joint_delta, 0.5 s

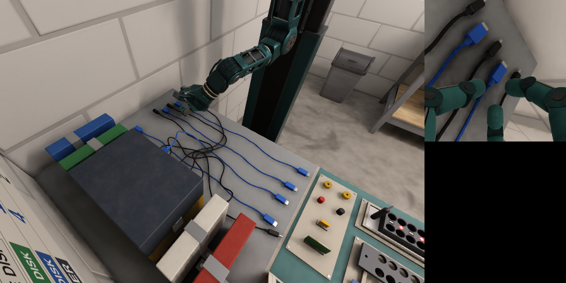R joints 11 -13 104 -24 -57 139, 334 -199 39, -11 -75 -65, -90 -20 38, 26, tips 0 -21 153, 18 11 153, -18 10 152. Torso joints 752. Base. Camera 779 236 542, -53 -36 -77, -59 81 3

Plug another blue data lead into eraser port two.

R601515449556569406501t500500500i500500500m500500500 B500500500
